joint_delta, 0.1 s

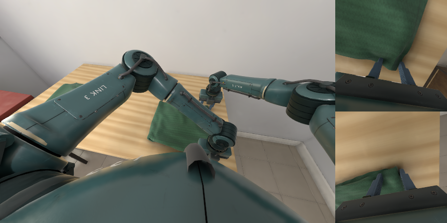R joints 84 13 -111 55 -85 64 -138, 600 -113 24, 10 1 -99, 1 -100 -1, 47. L joints 90 -12 -118 93 87 -62 107, 301 -118 18, 2 -1 -100, 2 -100 1, 44. Torso joints 401. Base. Head 12 50. Camera 104 16 525, 63 13 -77, 21 -98 0

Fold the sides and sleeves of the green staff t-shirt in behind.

R500500500499500500500497 L498500498498499503499499 B500500500 E499499
